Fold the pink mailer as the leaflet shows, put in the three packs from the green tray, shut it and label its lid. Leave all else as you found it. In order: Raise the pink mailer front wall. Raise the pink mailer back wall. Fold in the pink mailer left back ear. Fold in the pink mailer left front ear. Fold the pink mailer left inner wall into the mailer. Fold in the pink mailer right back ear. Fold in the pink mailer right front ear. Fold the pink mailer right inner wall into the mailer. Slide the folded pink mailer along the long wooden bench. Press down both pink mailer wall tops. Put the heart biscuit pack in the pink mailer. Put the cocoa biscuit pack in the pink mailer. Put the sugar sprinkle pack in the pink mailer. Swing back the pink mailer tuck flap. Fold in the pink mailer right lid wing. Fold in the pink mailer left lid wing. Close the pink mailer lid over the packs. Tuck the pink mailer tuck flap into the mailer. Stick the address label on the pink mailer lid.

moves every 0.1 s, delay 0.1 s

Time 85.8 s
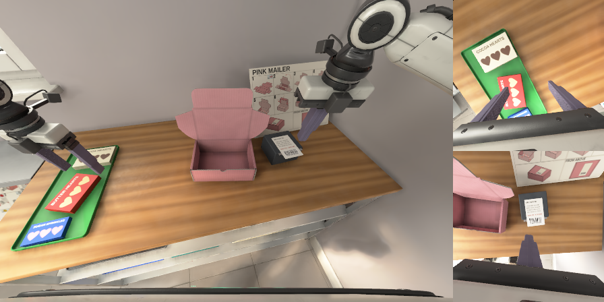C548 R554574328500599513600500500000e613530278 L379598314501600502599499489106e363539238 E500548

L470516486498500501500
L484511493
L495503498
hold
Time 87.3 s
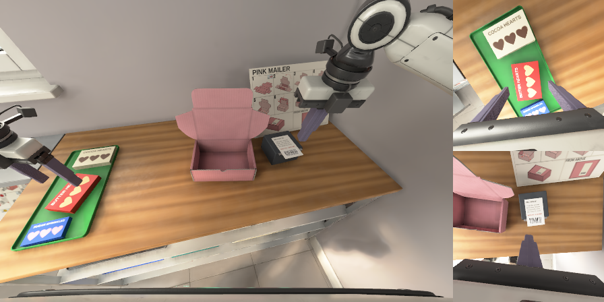C548 R554574327500599514600500500000e613531278 L367608309500600500599500489106e362538235 E500548

L499532500
R500500500 L500525500
L500517500500500500460
L499508500501500500460
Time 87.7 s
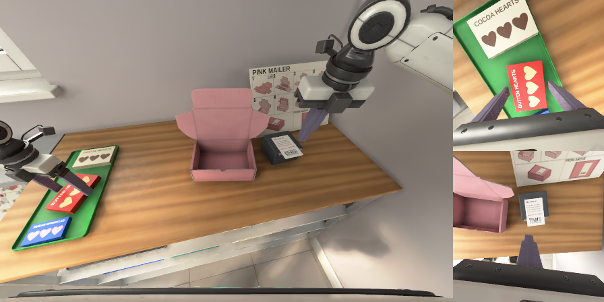C548 R554574327500599513600500500000e613531278 L367621309500600499599500489106e362541236 E500548

L499502500501500500460
L500500499
L500500500500500500460
L500500500499500500490
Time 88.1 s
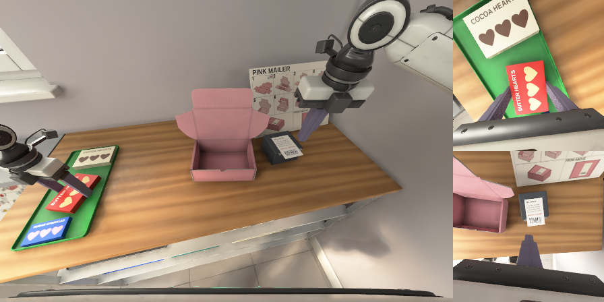C548 R554574327500599513600500500000e613531278 L366622309500600500599500489089e362540235 E500548

L500495500500500500490
L500471500500500500490
L500449500
L501461500
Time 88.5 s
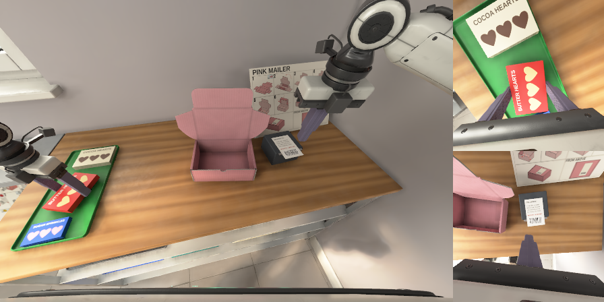C548 R554574327500599513600500500000e613530278 L366613309500600500599500489088e362538234 E500548

L500486500
hold
hold
hold
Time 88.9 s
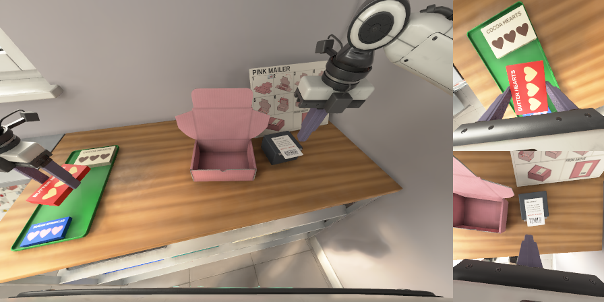C548 R554574327500599513600500500000e613531278 L366607309500600500599500489088e362538234 E500548

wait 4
L500499499
hold
hold
hold
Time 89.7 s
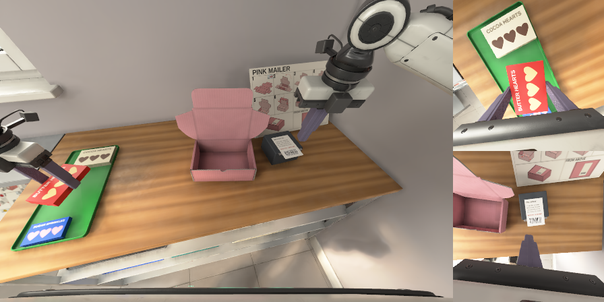C548 R554574327500599513600500500000e613531278 L366607309500600500599500489088e362538234 E500548

L517493503499506501500
L535487506499513501500e502502514
L548488509499514500500e504504519
L556493510500513499500e506507524
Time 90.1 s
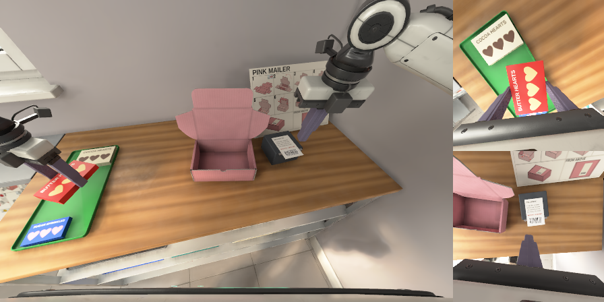C548 R554574327500599513600500500000e612531278 L379603311499600499597501474088e363539239 E500548

L559497510500513499500
L560496510500513499500
L560495511501514498500
L560494511502516498500
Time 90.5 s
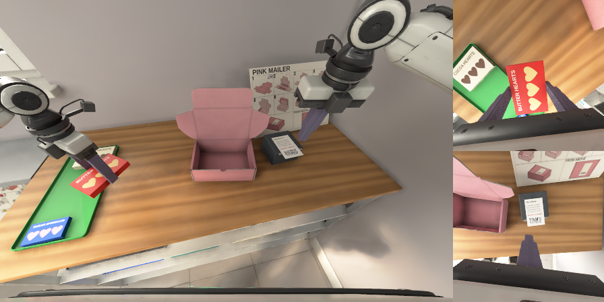C548 R554574327500599513600500500000e613530278 L406601316500600500589500455088e367544252 E500548

L559492511502518498500
L559489511503520498500
L558485512504522498500e523500535
L557483512505524498500e525497534
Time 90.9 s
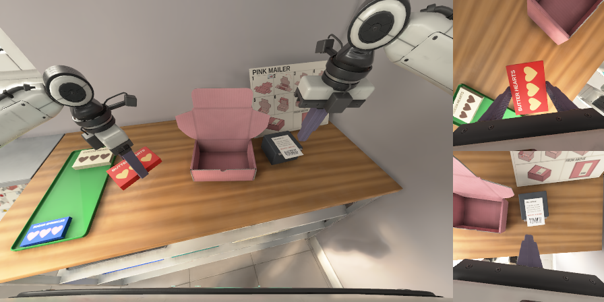C548 R554574327500599513600500500000e613530278 L432596321503600504571501430088e377546268 E500548

L556481513506524498500
L556482514506524499500
L557485515505523500500
L558488516505520501500
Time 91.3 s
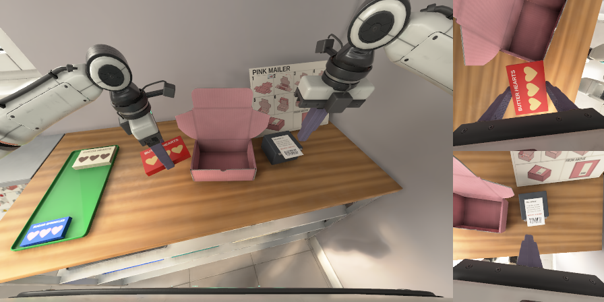C548 R554574327500599514600500500000e613530278 L457589327506599510541507409088e392545283 E500548

L558493517505518502500
L557497517505516502500
L557503516504514503500
L555509516503513504500
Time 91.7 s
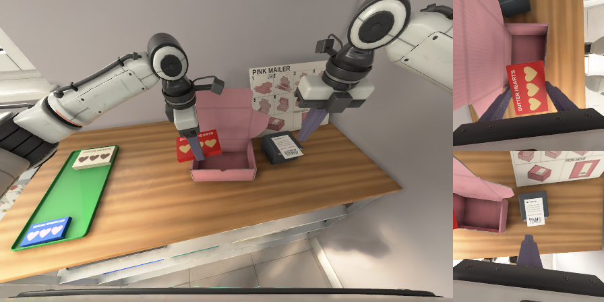C548 R554574327500599514600500500000e613530278 L483587334505599514517513402088e414543295 E500548

L542513513503512505500
L526516510502509504500
L513525508501505502500
L505537507501503501500e505512499
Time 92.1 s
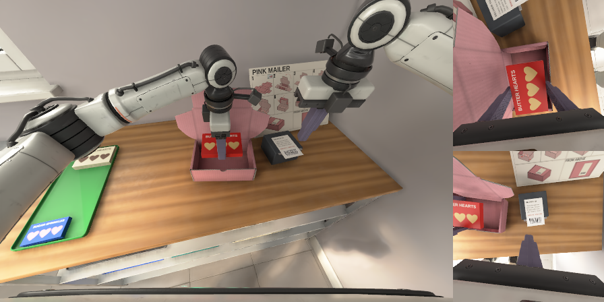C548 R554574327500599514600500500000e612530278 L496595338500599516502516401088e429544299 E500548

L501549507
L500553507
L499544505
L499529504500500500511
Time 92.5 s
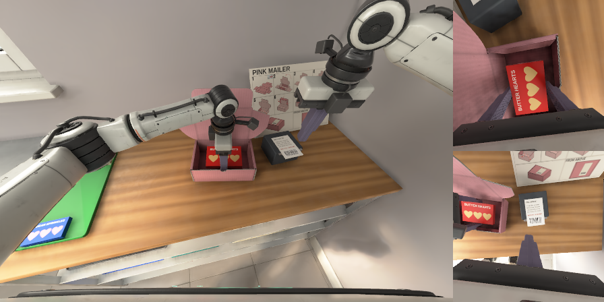C548 R554574327500599513600500500000e613531278 L497617341500599516501516401088e430553297 E500548

L500514502
hold
hold
hold
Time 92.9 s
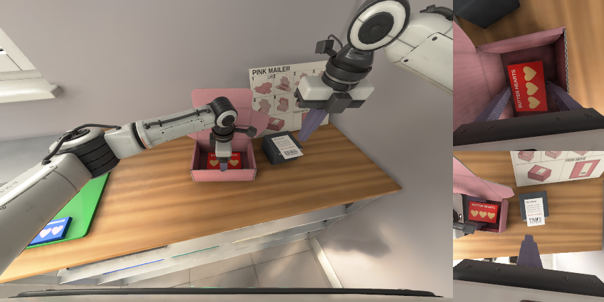C548 R554574327500599514600500500000e613531278 L497620342500599516500516401099e430555296 E500548

hold
L500474497
L500450493
L499445492
L498454492500499500500
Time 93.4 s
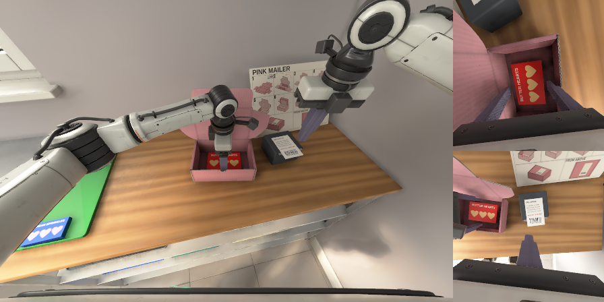C548 R554574327500599513600500500000e613531278 L497606340500599517500517401099e428548298 E500548

L496468492501499500500
L490481490502499500503e486491499
L475487482502499499500e468496494
L460490475502499499500e454500488
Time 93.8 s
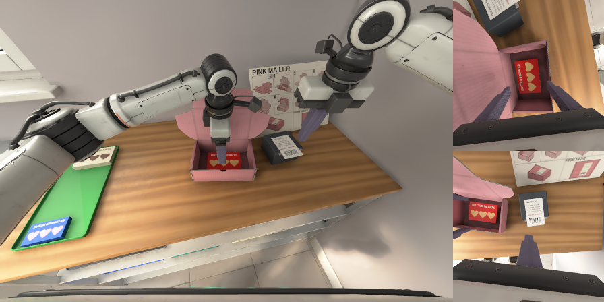C548 R554574327500599513600500500000e612531278 L493593335500598520502520402099e421543297 E500548

L449494476502499499500e445503481
L444497480501499499500
L442499487500500499500
L441500493
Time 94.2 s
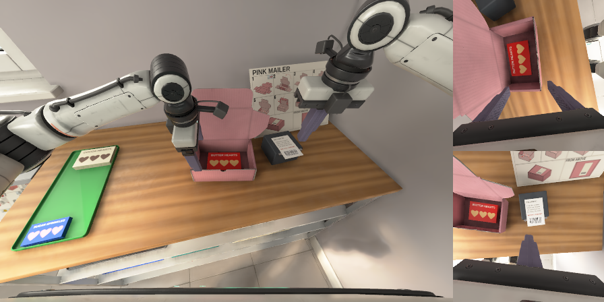C548 R554574327500599513600500500000e613531278 L470590326502597523504523403102e397545287 E500548

L440500500
L440500506498500500500
L441500512
L442500516498500500500
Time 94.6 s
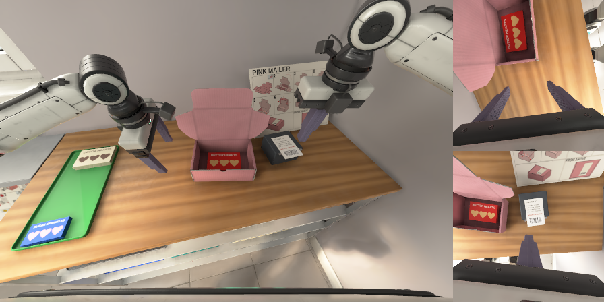C548 R554574327500599514600500500000e613531278 L444590327503598522503522402102e379544271 E500548

L444500519
L444500522498499501500
L445500523497499502500e493493491
L445500524497499502500
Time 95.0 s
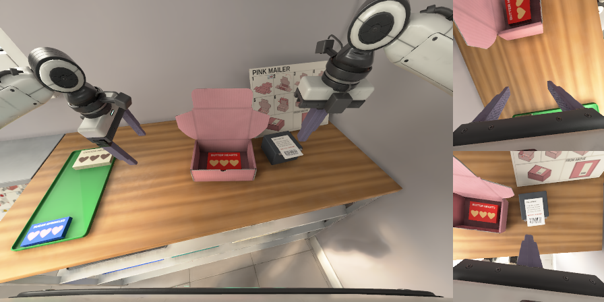C548 R554574327500599514600500500000e613531278 L419590336503598518504518402102e374541264 E500548

L445501524497498503500
L444502522497498503500
L444504520496497504500
L443507516495496505500
